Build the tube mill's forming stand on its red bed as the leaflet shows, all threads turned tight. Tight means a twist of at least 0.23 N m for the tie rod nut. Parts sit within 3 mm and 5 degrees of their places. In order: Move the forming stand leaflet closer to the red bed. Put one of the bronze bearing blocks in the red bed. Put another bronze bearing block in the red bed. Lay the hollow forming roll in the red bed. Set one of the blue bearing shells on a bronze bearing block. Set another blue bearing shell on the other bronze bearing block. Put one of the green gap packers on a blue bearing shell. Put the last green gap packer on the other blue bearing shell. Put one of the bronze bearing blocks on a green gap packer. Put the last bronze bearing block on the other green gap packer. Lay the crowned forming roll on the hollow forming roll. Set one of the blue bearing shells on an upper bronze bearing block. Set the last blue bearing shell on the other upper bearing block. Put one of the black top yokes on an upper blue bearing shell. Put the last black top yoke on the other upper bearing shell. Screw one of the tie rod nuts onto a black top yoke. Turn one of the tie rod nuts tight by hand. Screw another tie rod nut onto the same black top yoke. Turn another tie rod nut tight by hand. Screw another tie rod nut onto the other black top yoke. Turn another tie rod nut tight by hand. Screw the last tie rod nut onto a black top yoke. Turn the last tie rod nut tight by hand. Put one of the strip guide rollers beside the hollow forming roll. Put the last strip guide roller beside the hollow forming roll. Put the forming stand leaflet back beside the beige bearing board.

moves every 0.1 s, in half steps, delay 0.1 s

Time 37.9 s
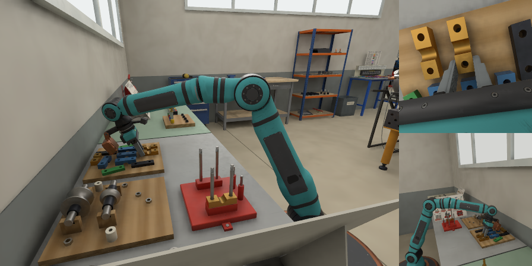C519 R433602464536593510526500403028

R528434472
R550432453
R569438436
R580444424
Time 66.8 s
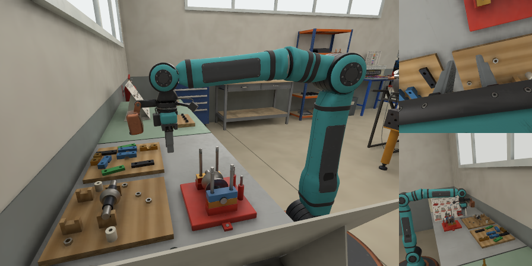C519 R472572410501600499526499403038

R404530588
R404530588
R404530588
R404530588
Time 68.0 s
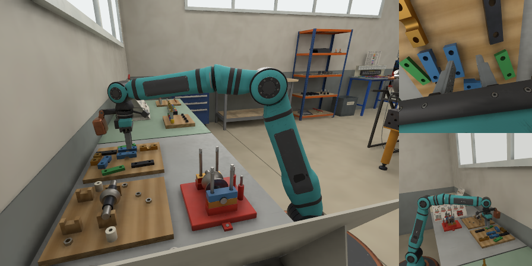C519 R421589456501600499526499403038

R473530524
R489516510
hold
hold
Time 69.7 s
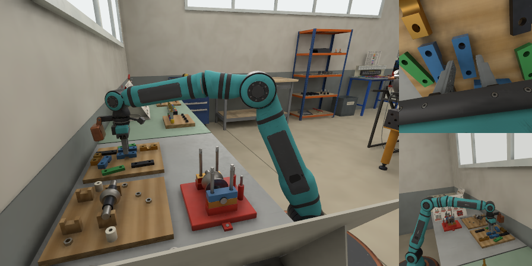C519 R416598460500600500526499403038

hold
hold
R502498499
hold
R502498499502502501462
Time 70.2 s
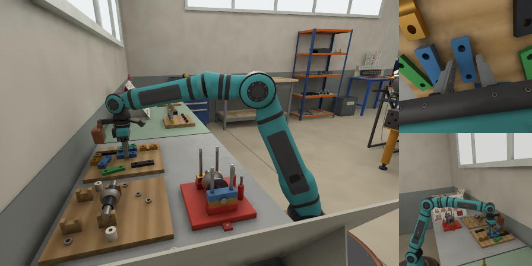C519 R416600460500600500526500403038

hold
hold
hold
R502492499
R502474499
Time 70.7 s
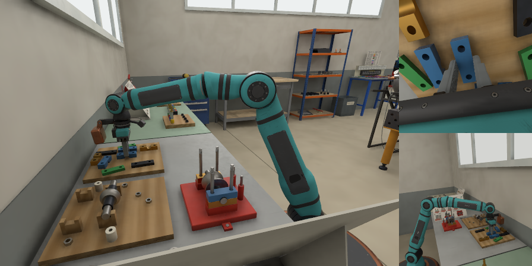C519 R416600460500600500525500403028

R507454496
R525438484
R547432469
R574438453
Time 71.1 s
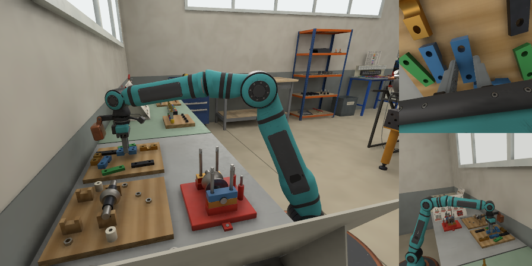C519 R417595459500600500525500403028

R592444441
R601452435
R606456432
R609458431
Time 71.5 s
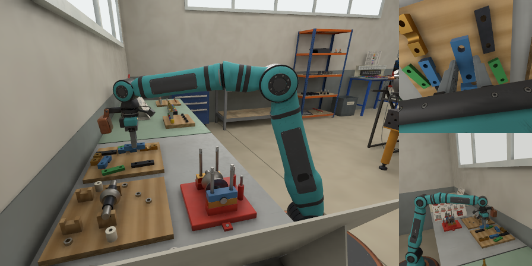C519 R431585450500600501525501403028

R609458429
R609456429
R609456429
R609458431
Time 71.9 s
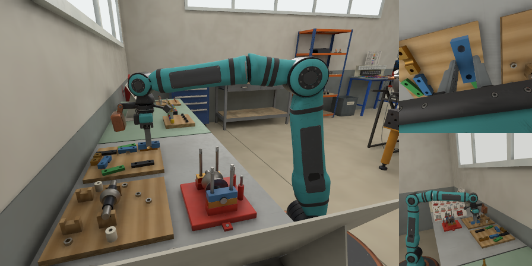C519 R450578438500600501525501403028

R609458431
R609458431
R609456429
R609458429
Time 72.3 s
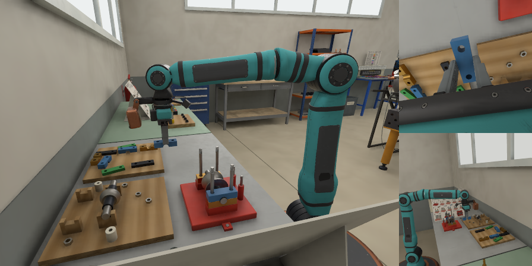C519 R469571425500600501525501403028

R609458431
R609458431
R606460432
R599464437
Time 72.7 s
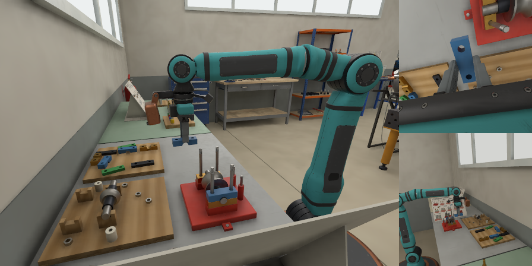C519 R488565413500600501525501403028

R589474444
R567490457
R542504472
R520508487
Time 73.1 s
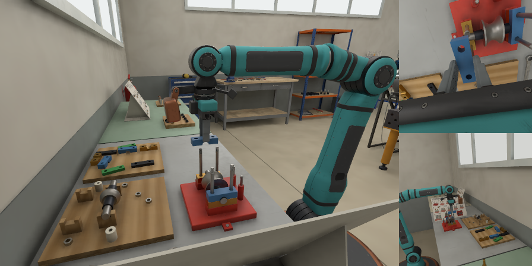C519 R504560403500600501525501403028

hold
R504498499
hold
hold
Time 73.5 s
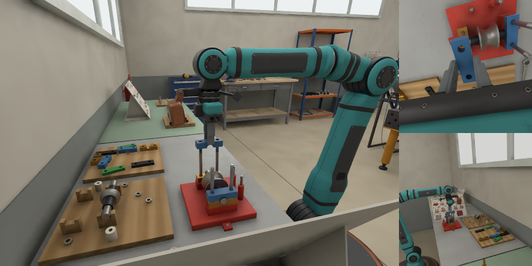C519 R507562401500600500525500403028

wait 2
R501496502
R501498502
R501498502
hold
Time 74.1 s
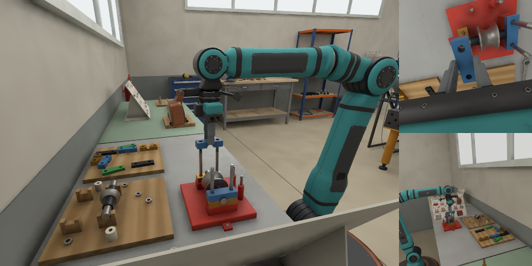C519 R507562401500600500525500403028

hold
R502502500500498502500
R502510500
R502516501
R502520501
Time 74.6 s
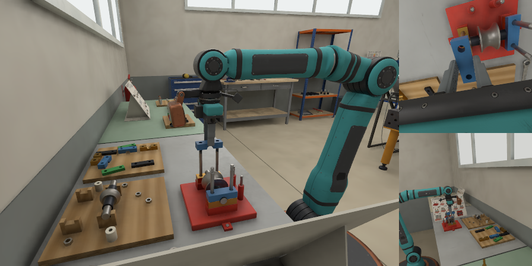C519 R507563401499600500526500403028

R502530501
R502542501
R502560501
R502572501
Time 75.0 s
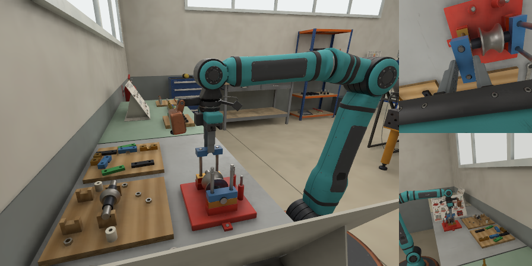C519 R507570401499600500526500403028

R502578501
R504574501
R502558501
R502540501
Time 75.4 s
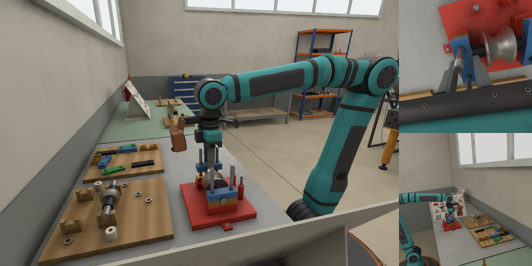C519 R507584401499600500526500403028

R502520501
hold
hold
hold
R502500501499500502510
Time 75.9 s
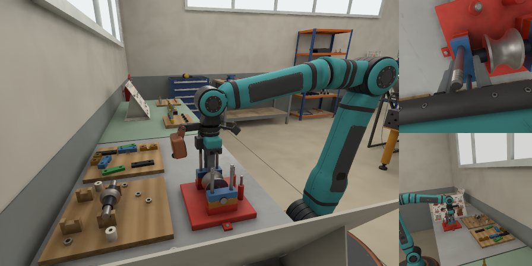C519 R507588401499600500526500403028

hold
hold
hold
R502484501
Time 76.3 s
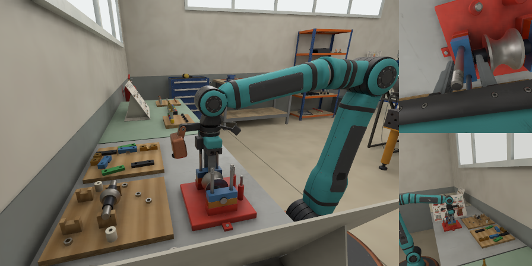C519 R507588401499600500526500403038

R502460501
R502424501
R502394501
R498384501
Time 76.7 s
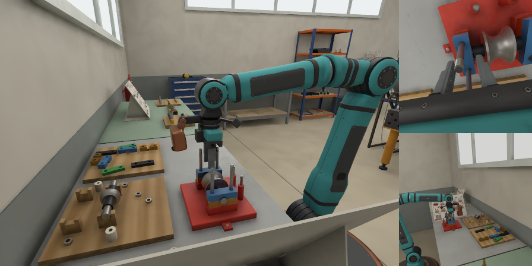C519 R507580401499600500526500403038

R488394505
R477424508501498498500
R466458512
R448486515501496498500
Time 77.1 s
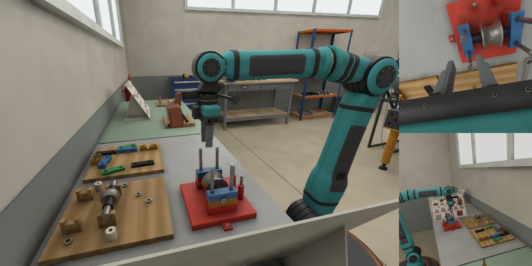C519 R504563402499600500526500404038

R425504523500494500500
R403516529500490500500
R386526534500488500500
R380534536500488500500
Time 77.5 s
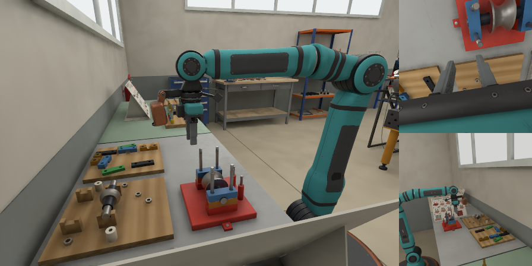C519 R490564406499600500530500405038

R378538538500490500500
R379538538501490503500
R378540536502488501500
R379542537502488501500
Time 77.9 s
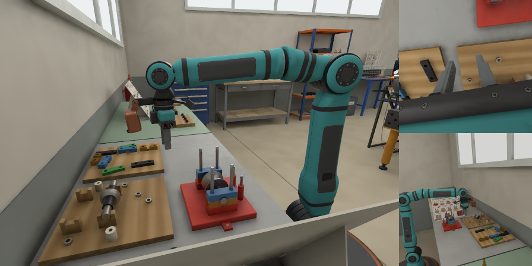C519 R468571413500600500537500407038

R377544536500488500500
R379542537499490502500
R381542536499490502500
R382542535501490503500
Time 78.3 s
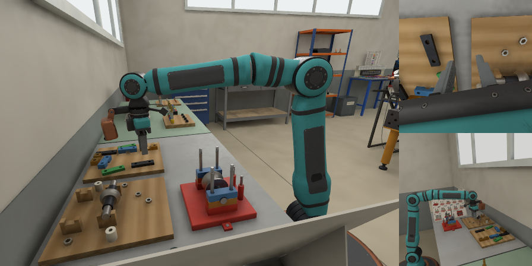C519 R446579419500600500543500410038

R380544535502488501500
R384544533502488501500
R393544531500490500500
R415542526500492500500
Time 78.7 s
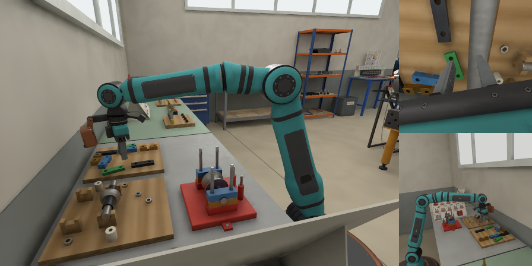C519 R424587426500600500550500413038

R441542519
R466532510501496503500
R486518503
hold
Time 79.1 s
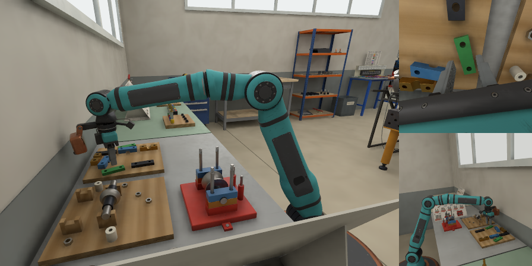C519 R414594429500600500552500415038

hold
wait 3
R502496497
hold
hold
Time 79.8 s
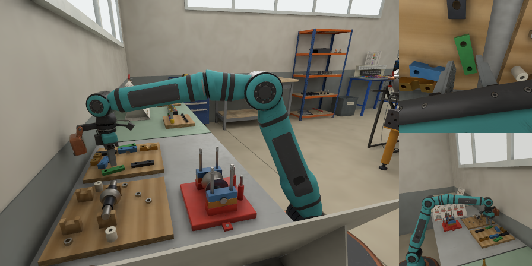C519 R413595429500600500553500415038

hold
R502518497
R500536496
R500544496
R502536497
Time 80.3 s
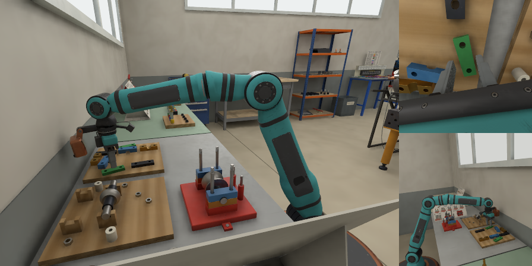C519 R413598428500600500553500415038

R504520498
hold
hold
hold
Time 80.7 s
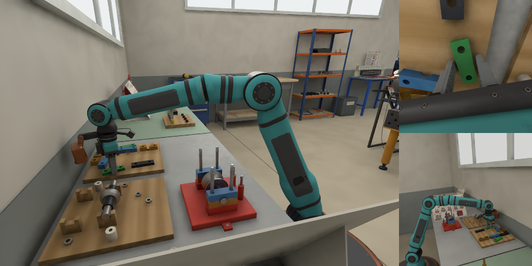C519 R413603428500600500553500415038

R503496499500500500462
hold
hold
hold
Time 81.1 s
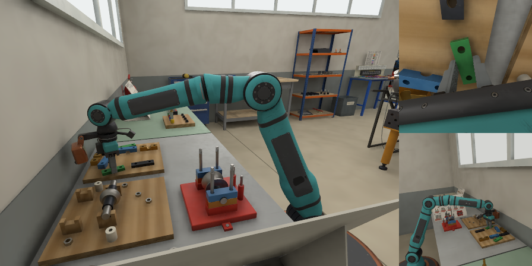C519 R413603428500600500553500415028

R501494498
R501476498
R507454497
R528436485
R553430471500504500500
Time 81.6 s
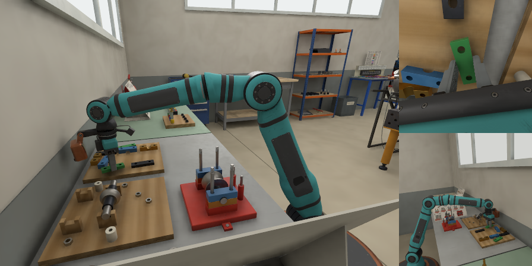C519 R414598428500600500553500415028

R580436453500506500500
R597444444500508500500
R610450440500510500500
R615452437500510500500
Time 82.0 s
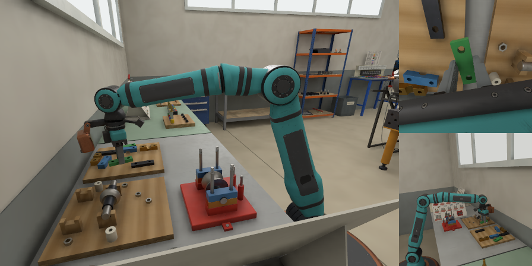C519 R428588420499600500549500413028

R616454436500510500500
R616454435500510500500
R614454435498510499500
R614454436498510499500
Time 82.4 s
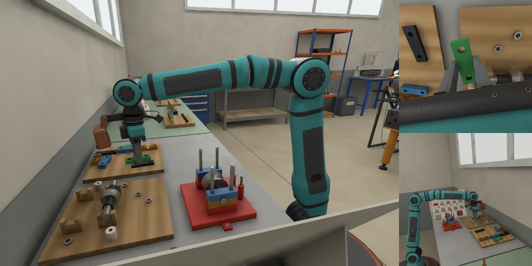C519 R448581409499600500544501410028

R614454437498510499500
R615456436500510500500
R616454435500508500500
R616456436500508500500
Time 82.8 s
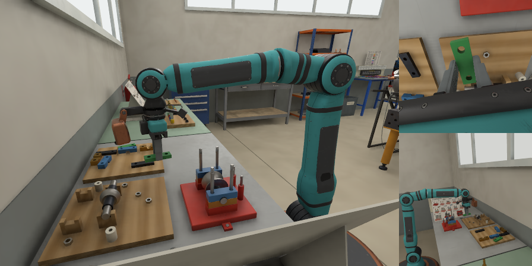C519 R468573397499600500538501408028

R616456437499510497500
R615458436498510499500
R616460436498510499500
R616462437500510500500
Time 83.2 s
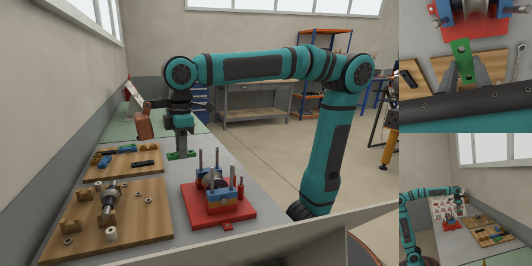C519 R488566386499600500533501406028

R611468440500510500500
R600474444498508499500
R578484455499506498500
R558494467499504498500
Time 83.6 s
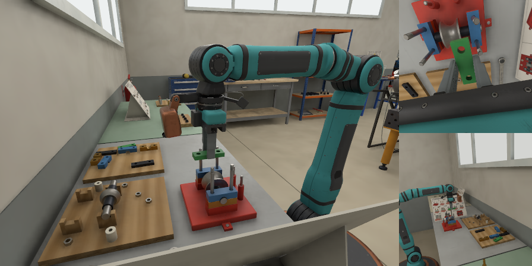C519 R507561376499600500528501404028

R539512478
R529524485500502500500
R519520493
hold
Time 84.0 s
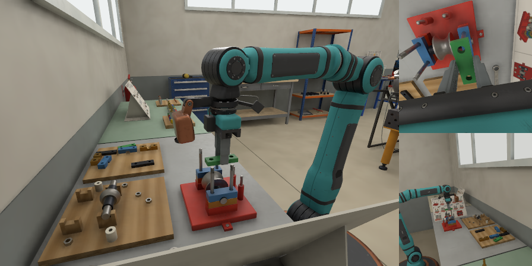C519 R514564372500600500526501403028

hold
R502498501
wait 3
R501498502
hold
R501498502
hold
hold
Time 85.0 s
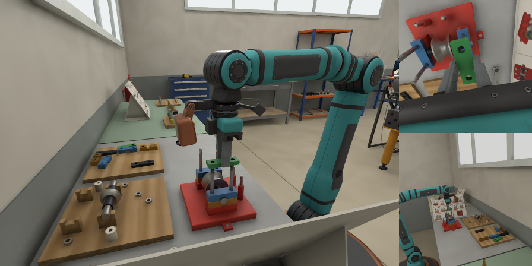C519 R515565371499600500526501403028

R501504502
R501512502498502499500
R501518502
R502524501
R502538500
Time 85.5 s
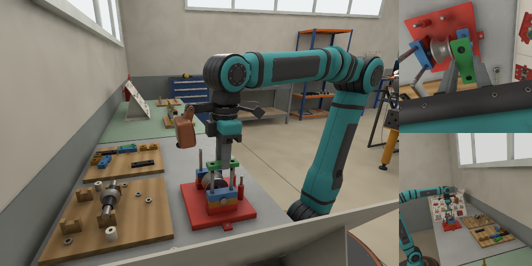C519 R515567372500600500525500403028

R502556500
R502570500
R502574500
R502562500
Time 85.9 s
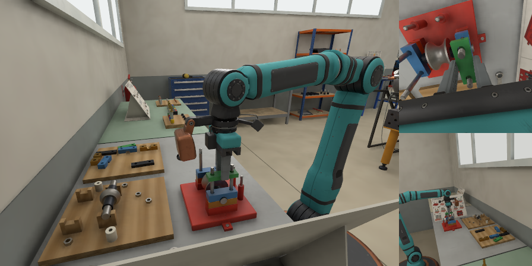C519 R515576372500600500525500403028

R502544500
hold
R502506500
hold
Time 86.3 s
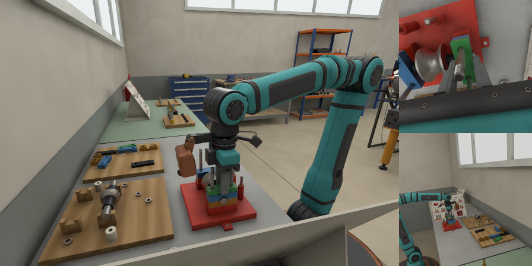C519 R515586372500600500525500403028

hold
R502496500
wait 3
R502498500500500500511
hold
hold
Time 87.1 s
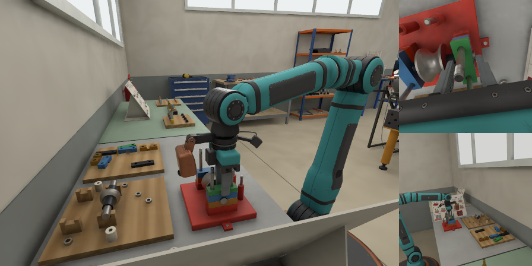C519 R515586372500600500525500403039

hold
R501490502
R501466502
R501436502
R502404500
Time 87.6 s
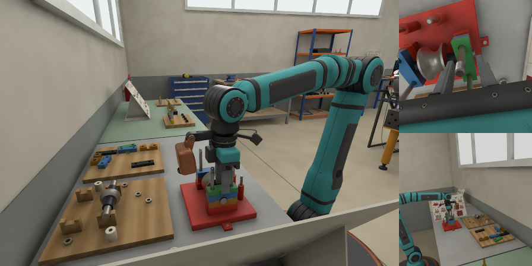C519 R515583372500600500525500403039

R499394504
R490404514500498500500
R479430526
R466460537502498501500
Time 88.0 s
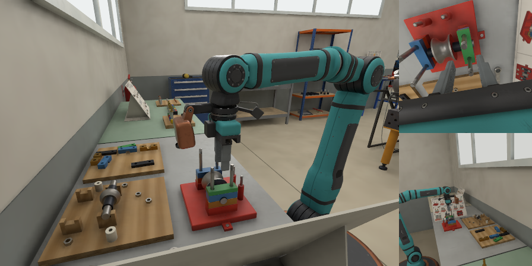C519 R514566373500600499526500403039

R459480547502496501500
R455492552
R448498560500496500500
R434504573500496500500
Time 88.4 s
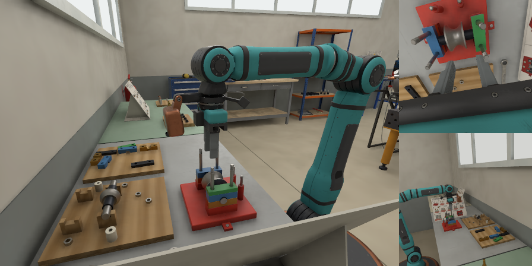C519 R506562381500600500527500404039

R419510587500494500500
R414514595502492501500
R411516598502492501500
R411518600502492501500
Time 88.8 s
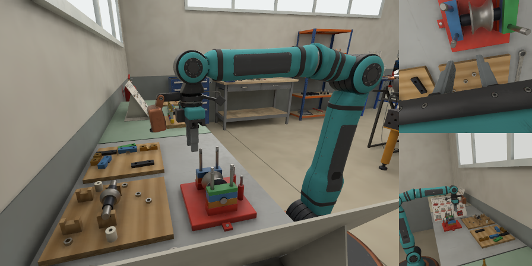C519 R492564396500600499531499405039

R410522599502492501500
R411524598501494503500
R412524598501494503500
R413526598502494501500
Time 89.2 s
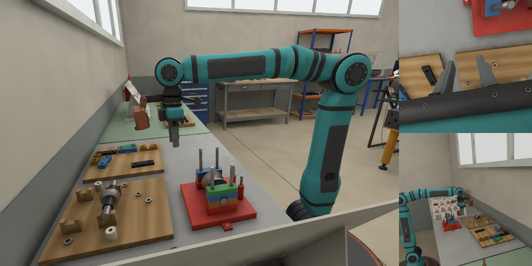C519 R475568413500600499535499406039

R412528597502492501500
R411528596502492501500
R412528596502492501500
R412528595502492501500
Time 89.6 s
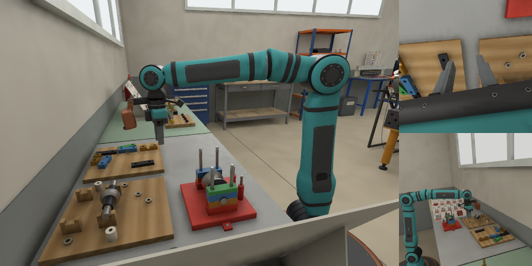C519 R459573430500600499539500408039

R411528594502492501500
R411528596502494501500
R411528596502494501500
R412528596500494500500
